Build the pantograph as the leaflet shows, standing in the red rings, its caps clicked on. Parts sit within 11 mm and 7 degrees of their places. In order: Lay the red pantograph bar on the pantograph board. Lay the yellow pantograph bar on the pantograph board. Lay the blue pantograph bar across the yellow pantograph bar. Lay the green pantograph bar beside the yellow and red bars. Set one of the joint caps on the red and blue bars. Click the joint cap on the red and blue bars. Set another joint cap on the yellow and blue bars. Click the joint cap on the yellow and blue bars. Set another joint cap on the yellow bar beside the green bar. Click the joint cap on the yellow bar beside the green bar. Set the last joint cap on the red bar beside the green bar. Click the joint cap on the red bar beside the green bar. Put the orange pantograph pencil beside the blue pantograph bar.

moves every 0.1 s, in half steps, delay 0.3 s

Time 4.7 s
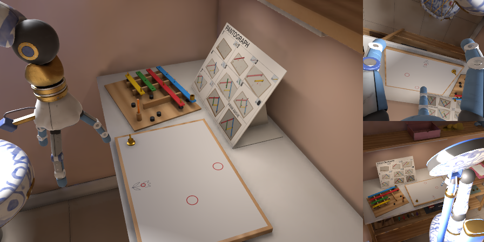C538 R436613373500600500494500600142t500418647i571541647m429541647e364512371

hold
B502503502
B507512508
B514523516
B520534523
B524543528
B528549532
B530554536
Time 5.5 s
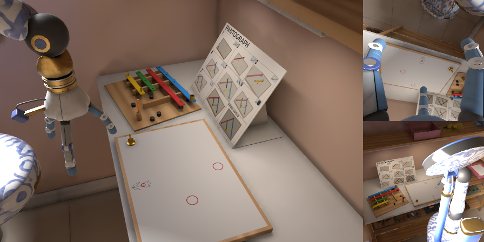C538 R439613383500600500490500600142t500418647i571541647m429541647e367512376

B531555537
B530553535
B527548532
B523541527
B518531521
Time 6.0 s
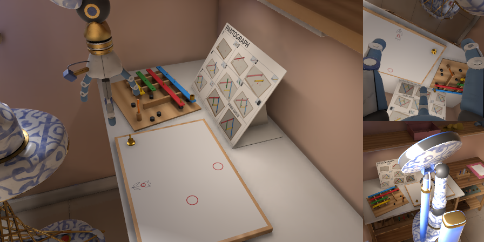C538 R451613429500600500477500597142t500418647i571541647m429541647e381512414

B513521514
B506510507
hold
hold
hold
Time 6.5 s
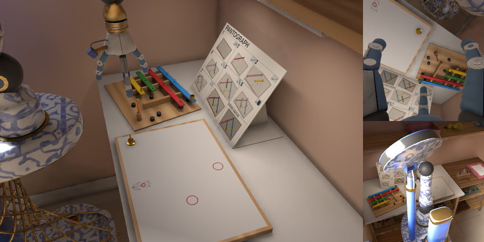C538 R454613453500600500470500595142t500418647i571541647m429541647e385512432

hold
hold
hold
R507508517500510500500t500504500i496498500m504498500
R514520538500520500500t500510500i492495500m508495500
R523532562500534500500t500512500i490494500m510494500
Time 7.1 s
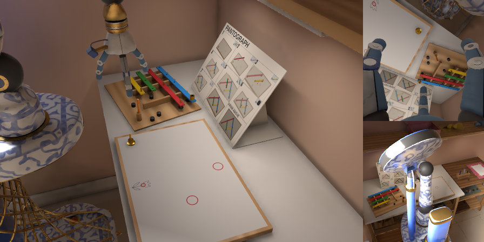C538 R454613452500600500470500595142t500418647i571541647m429541647e385512432

R530542581500544500500t500510500i491495500m509495500
R534548590500548500500t500507500i491495500m509495500
R535548592502550499500t500505500i491495500m509495500
R533548593501552498500t500505500i491495500m509495500
R532548591501552498500t500506500i491495500m509495500
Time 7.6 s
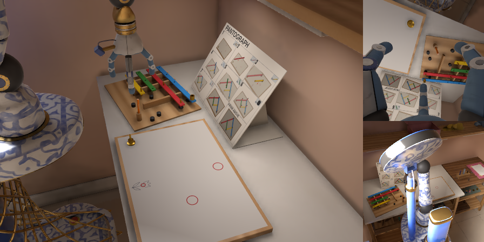C538 R458620465499600500493500600123t500431647i560534647m440535647e395514438

R535550592501552498500t500507500i491495500m509495500
R535550594502550499500t500508500i490494500m510494500
R535548594502550499500t500508500i490494500m510494500
R535548592501552498500t500508500i490494500m510494500
R534548590501550498500t500508500i490494500m510494500
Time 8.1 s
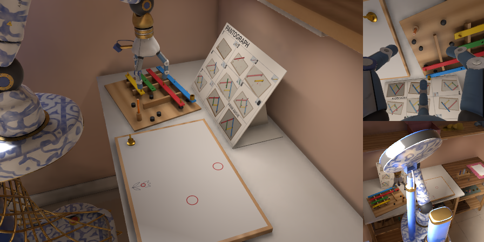C538 R467633489499600499541501591096t500440647i547527647m453527647e412523454

R534548588501548498500t500508500i489494500m511494500
R529546577501544498500t500511499i490494499m510495499
R523542564501536498500t500512499i495497499m505497499
R516536543501524498500t500512500i497498500m503498500
R510528520502512499500t500502500i498499500m501499500
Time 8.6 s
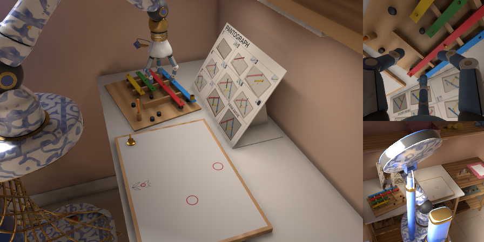C538 R477648517499600499580501560061t500454647i530517647m470517647e424543476

R506514507502504499500t500506498i488493496m512493496
R502504501t500502500i499500500m501499500
Rt500504501i502501501m498501501
Rt500503501
R500500500t500506498i493496497m507496497
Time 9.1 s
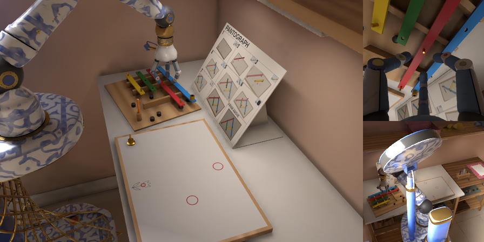C538 R480655525499600500589501547038t500467646i520512645m479512645e427551481

R496512501t500501500i501501500m499501500
R493524504
R493528504499500498500
R495530503
R498524501m499500500
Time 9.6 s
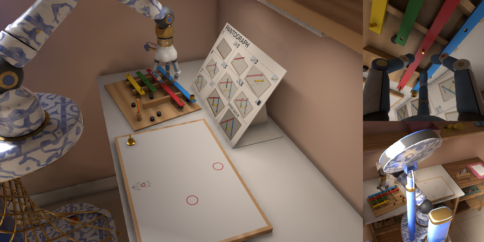C538 R480657525500600500588500547036t500472646i521513646m478513646e427552482

R500520500
R500510500
R500502500
hold
Rt500505500i496497500m504498500
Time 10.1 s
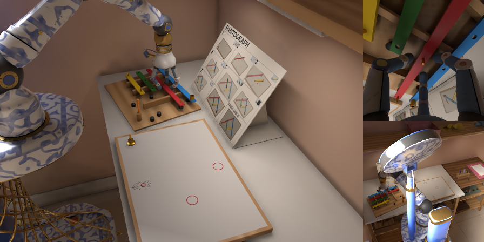C538 R479663525500600500588500547042t500470647i525515646m475514646e427554483

hold
Rt500505500i496497500m504498500
Rt500505500i496498500m504498500
Rt500505500i496498500m504498500
Rt500503500i496498500m504498500
Rt500499500i500499500m504497500
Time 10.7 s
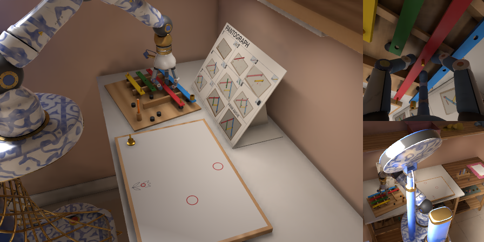C538 R479664525500600500588500547034t500475647i521512647m478513646e427554483

Ri501500500m504497500
Rm505497500
Rm505496500
Rm505496499
Rt500504499i497498499m503497498
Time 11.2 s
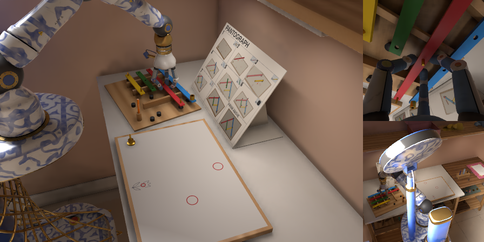C538 R479664525500600500588500547028t500476647i519511647m484510647e427554483

Rt500508497i493496497m505496496
Ri492495497m505495496
Rt500508497m505495497
Rt500507498i498497499m504494498
hold
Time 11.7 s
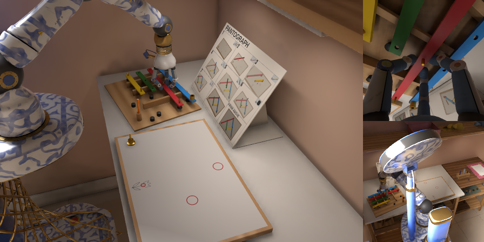C538 R479664525500600500588500547022t500477647i516510646m488509646e427554483

Rm503494498
hold
R501490496t500507497i500496499m502493497
R500474485500498500500
R505460464500492500500
R507458434498486501500
R510460413498482501500
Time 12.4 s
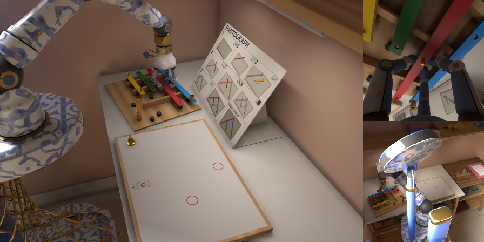C538 R479662525500600500588500547020t500477647i514509645m488508646e427552482

R512464404499480502500t500508497i500497500m501494499
R513468401499478502500
R513472401496478501500
R511474402496480501500e496470453
R511476402497480503500e496472453
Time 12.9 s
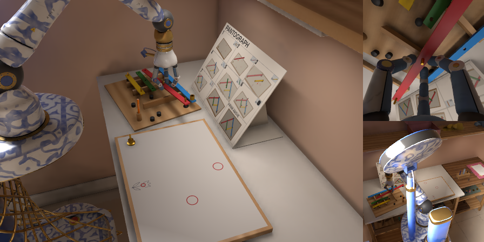C538 R481653507500600499581500558020t500477647i514509645m488508646e427542471

R513476401497480503500i501496499
R513478401498478501500
R512478399498478501500
R512480399496478501500i496498498m505496497
R512482399497480503500
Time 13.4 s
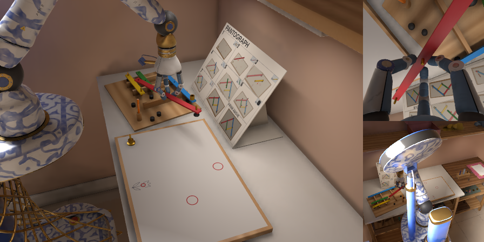C538 R485645477500600498567502575021t500477647i515509646m488508646e426532454

R512482399497480503500
R512488399498478501500
R511496402498478501500i498496499m503494498
R511512410497482503500
R510534427497486503500
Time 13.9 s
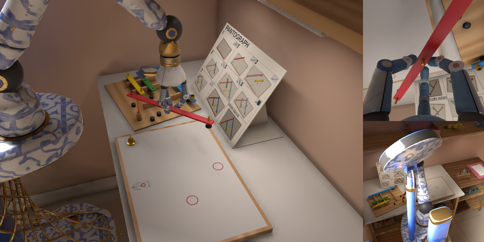C538 R489640449499600496550504587019t500477647i513509645m489509646e425528440

R506550451498490501500
R503556474499494498500
R501552489
R499542498
R500528500500500500500i499496499m502493498
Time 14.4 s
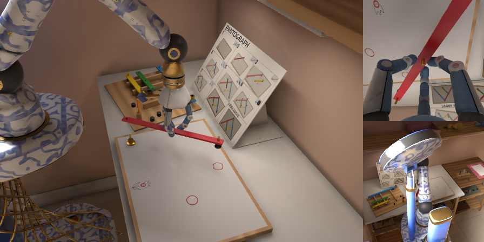C538 R491647431499600494537506593019t500477647i513509645m490509646e430531434

hold
hold
Ri498497498m504495497
hold
R501502502
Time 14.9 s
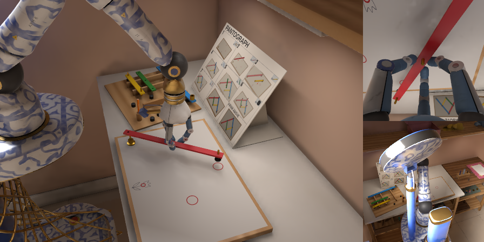C538 R491656429499600494536506593019t500477647i513509645m489509646e435535433

R502506506502500499500
R502506508
hold
hold
hold
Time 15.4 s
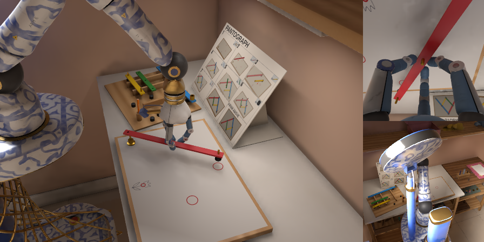C538 R491657430499600495536505593019t500477647i513509645m490509645e436536433

R501500498498502501500
R501502498498504501500
hold
hold
hold
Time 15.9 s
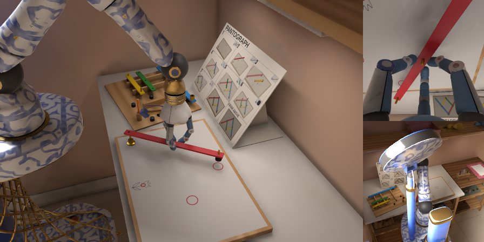C538 R492657430499600494538505592019t500477647i513509645m490509645e436536434

R500502500
R500504500
R498506501
R498508501
R500512500
R500512500
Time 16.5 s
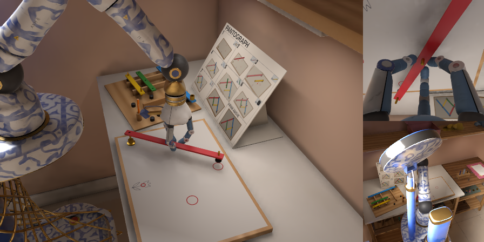C538 R492658430499600494538505592019t500477647i513509645m490509645e436537434

R500508500
hold
hold
hold
R502498499
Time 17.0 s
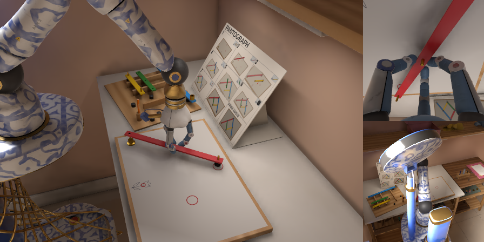C538 R492661430499600494538505592019t500477647i513509644m490509645e438538434

hold
R502500499
R502500501m502494498
R501500502
R499500502
R496500501
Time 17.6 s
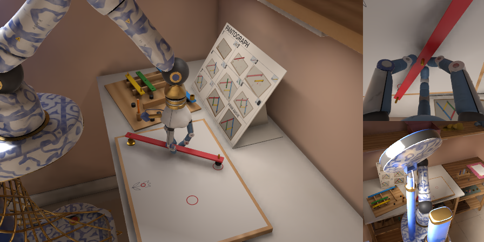C538 R492661430499600494538506592019t500477647i513509644m490509645e438538434

hold
R498498499
R496498499
R497500497
R497500497
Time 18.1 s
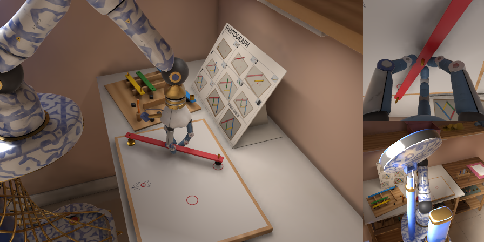C538 R492661430499600494538505592019t500477647i513509644m490509645e438538434

R499500496m503495498
hold
R502500499
hold
R502500501
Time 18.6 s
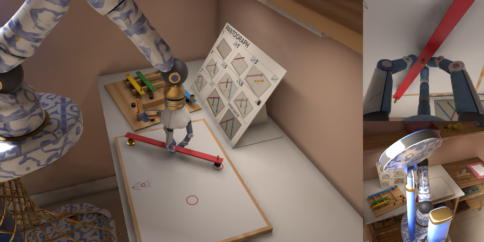C538 R491661430499600495538505592019t500477647i512509644m490509645e438538433

R503498503
R501498502
R498500501
R498500501
hold
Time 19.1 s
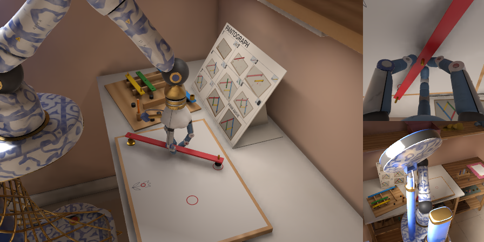C538 R492661430499600494538506592019t500477647i512509644m490509645e438538433

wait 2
R500506500498500501500
R500512500
R500514500498500499500
R500512500498500499500t500505498i499498499m502496498
R500506500t500502500i500499500m501499500
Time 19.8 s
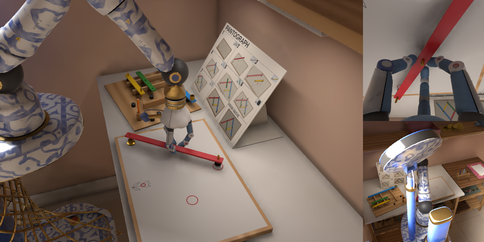C538 R492661430499600494538506592019t500477647i512509644m490509645e438538434

Rt500499500i501500500m499500500
Rt500499500i501501500m499501500
Rt500498499i502501500m498501500
Rt500498499i503501500m497501500
Rt500495499i506503500m493503500
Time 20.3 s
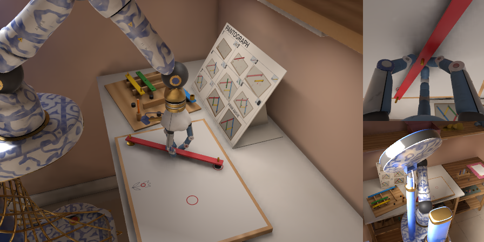C538 R492664430499600493538507592021t500476647i513510644m490510646e439540435

Rt500497500i507503501m490503501
Rt500500501i506502502m491503501
Rt500502500i505501502
Rm497501500
Rm498500500
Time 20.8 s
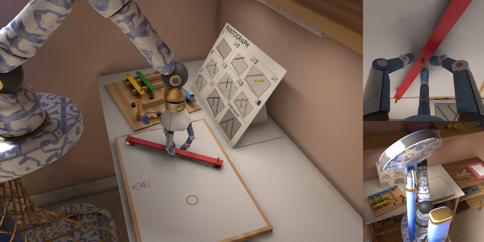C538 R492664430499600493538507592034t500471647i519513645m482513646e439540435

hold
hold
R500478500t500502499i498499499m502498499
R497456505500496500500t500505499i493496498m506496498
R489438522501484502500t500501500i499499500m501499500
R480434543501472504500t500503499i496498499m504498499
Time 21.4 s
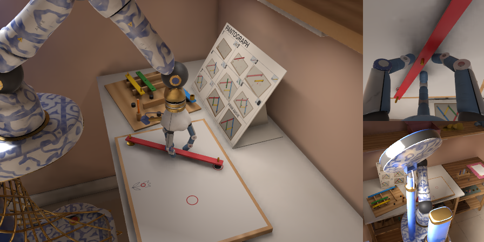C538 R492662430499600493538507592037t500474646i523513646m477513646e438539435

R470448566501456504500t500498501i503502501m498501501e456464520
R460464583501440504500
R455478595503432505500
R454488599503430505500
R454492599503430505500
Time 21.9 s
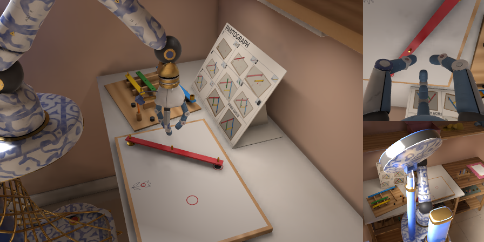C538 R485648444500600493505507600032t500475646i520512646m480512646e427529438

R453494602503430505500
R451494604503428505500
R453496602503428503500
R452498600505430503500
R453500602505430503500
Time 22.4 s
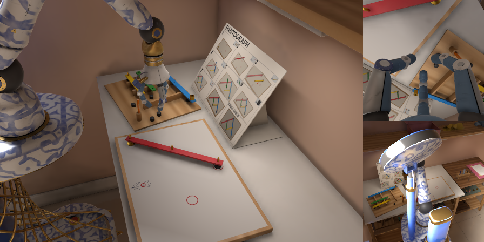C538 R473646469500600495447504585034t500475647i522513646m479512646e423527443

R453500602505430503500
R453502602505430503500
R452504600502428501500
R452504600504428501500
R453508597504432501500
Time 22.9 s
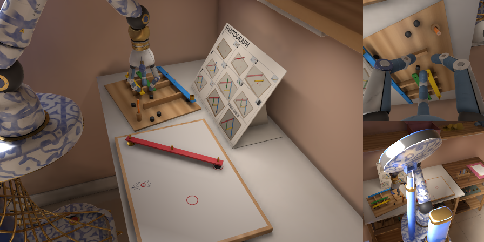C538 R459646499499600498404500527034t500475647i522513646m479512646e423529452

R458512590504436501500
R461522581504444501500e510532547
R469530564502456499500
R482534540502474499500
R493530514502490499500
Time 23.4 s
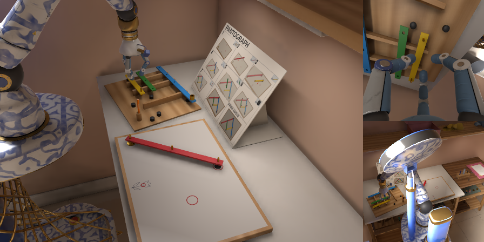C538 R447649525499600500406499465034t500475647i522513646m479512646e426536463

R498518501
hold
hold
hold
hold
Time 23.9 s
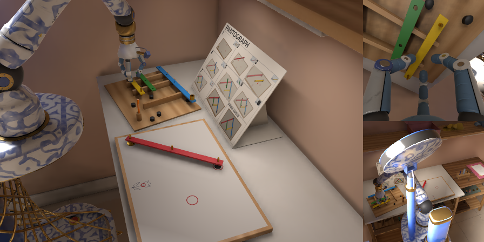C538 R444655530500600500412500453034t500475647i522513646m479512646e428541469

R501512498
R503524497
R503530497
R503530497
R501526498
R500520500
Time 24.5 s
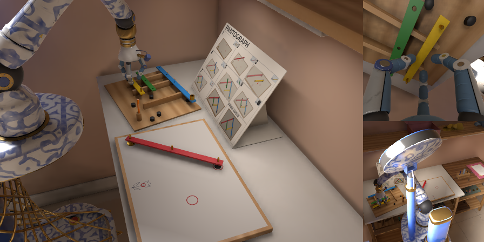C538 R445659529500600500411500454034t500475647i522513646m479512646e429543470

R500510500
hold
hold
Rt500503500i498499500m501499500
Rt500505500i496498500m503498500
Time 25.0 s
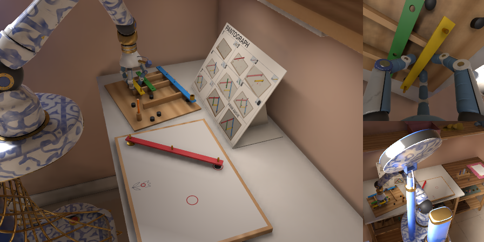C538 R445664529500600500411500454034t500475647i522513646m479512646e430545471

Rt500505500
Rt500501500i496497500m504498500
Ri496497500m499501500
Ri496497500
Ri495496500
Rt500504498i497498498m503498499
